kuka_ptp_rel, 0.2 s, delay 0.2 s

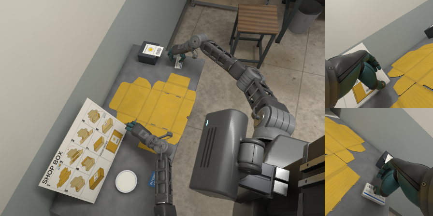R joints 15 55 7 57 76 -55 -44, 532 -691 865, 10 -2 -99, 99 9 10, 31, tips 16 29 122, 21 73 125, 4 76 124, -13 80 122. L joints 43 -3 -77 70 -33 -52 83, 597 -196 880, 59 -19 -79, -75 23 -62, 40, tips 15 -20 125, 21 -74 126, 4 -75 126, -12 -75 122. Torso joints 370. Base. Camera 238 131 1973, 22 -40 -89, -94 -34 -8

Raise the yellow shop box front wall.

R: PTP_REL {A1 -5.36, A2 -3.14, A3 3.01, A4 7.26, A5 -5.96, A6 7.63, A7 8.01}
R: GRIP(44.6)
R: SET_thumb({thumb_x 0.0, thumb_y 3.3, thumb_z 0.1})
R: SET_index({index_x 0.0, index_y -1.3, index_z 0.5})
R: SET_ring({ring_x 0.0, ring_y -1.6, ring_z 0.0})
L: PTP_REL {A1 -0.04, A2 0.15, A3 -0.01, A4 0.19, A5 0.03, A6 -0.04, A7 -0.06}
L: GRIP(39.8)
